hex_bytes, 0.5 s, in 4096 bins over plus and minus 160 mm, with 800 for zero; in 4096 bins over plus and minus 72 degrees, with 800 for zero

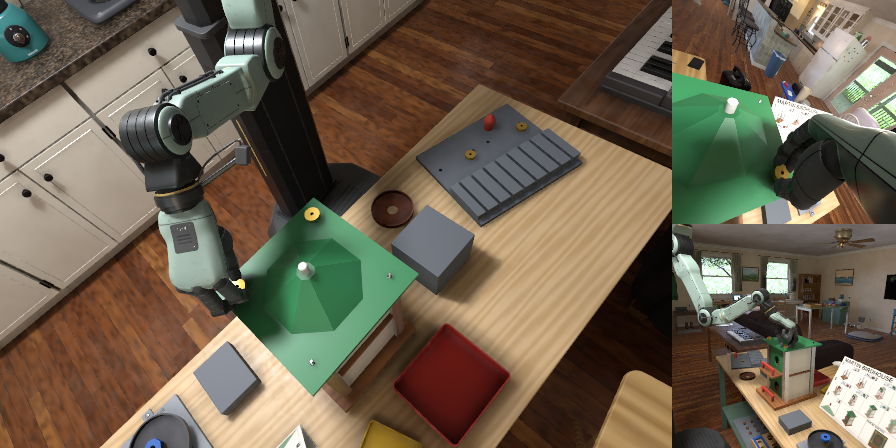R -268 575 249, 1 100 0, 9 0 -100, 16, tips 15 38 148, 32 72 150, 8 75 150, -13 51 67. Base. Camera 915, -15 85 51, 98 18 0

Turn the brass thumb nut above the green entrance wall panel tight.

800800800800800800CF37D675881380886E8077FF87780E800800800800800800
